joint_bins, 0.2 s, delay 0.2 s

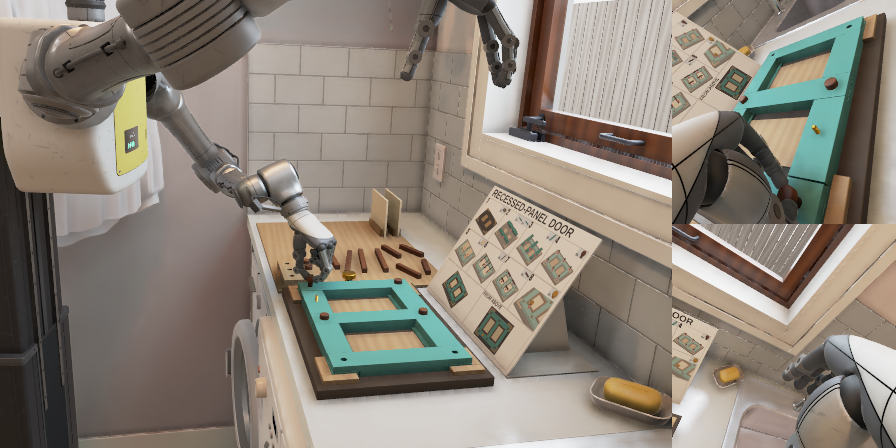R joints 79 74 -38 93 -104 95 -141, 627 -316 527, 0 0 -100, 99 -11 0, 104, tips 9 -10 133, 25 112 135, 7 113 135, -11 113 131. L joints 19 46 -57 131 18 -67 39, 463 120 59, 0 0 -100, -80 60 0, 4, tips 17 -37 122, 19 -66 123, 7 -48 69, -11 -46 61. Torso joints 915. Base. Camera 423 -1147 560, 7 96 -28, 100 -6 5

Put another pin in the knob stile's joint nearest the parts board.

128 128 128 128 128 128 128 255 128 128 128 128 128 128 128 128 128 128 128 128 127 127 127 124 126 131 127 0 129 125 127 128 129 127 128 128 126 127 127 127 128 128 128 128
